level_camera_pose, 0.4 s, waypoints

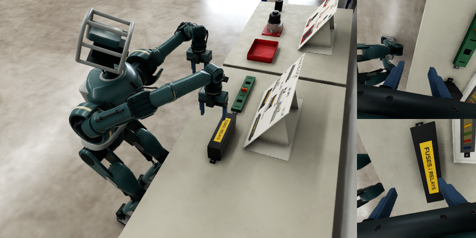R 75 853 915, 0 100 0, 91 0 -42, 85. L 35 834 1200, 0 100 0, 91 -1 -41, 50. Base. Camera 1012, -6 69 72, 100 8 0
R519713479500600500591500458085 L509709550500600500591499459050 B500500500

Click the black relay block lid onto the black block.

R514710481499600500591501458085 L509708550501600500591499459050
